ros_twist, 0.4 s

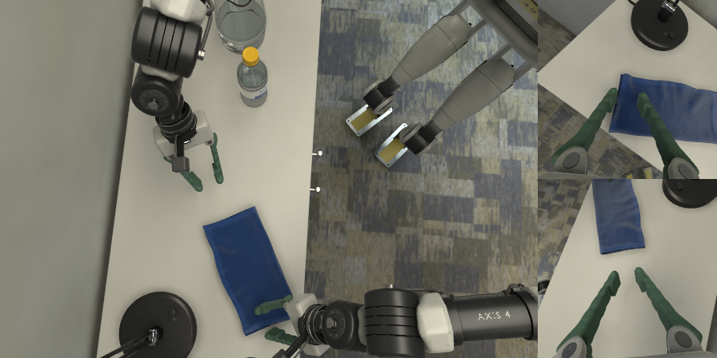R 768 -172 85, 17 49 -85, 95 -33 0, 30. L 865 141 45, 51 -22 -83, -30 -95 6, 39. Camera 741 -12 859, -9 -10 -99, -76 65 1

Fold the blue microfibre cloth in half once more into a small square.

right_twist: {linear: {x: 0.000, y: 0.000, z: 0.000}, angular: {x: 0.00, y: 0.00, z: 0.00}}
right_gripper: {position: 0.030}
left_twist: {linear: {x: 0.000, y: 0.000, z: -0.044}, angular: {x: -0.02, y: 0.01, z: 0.00}}
left_gripper: {position: 0.039}
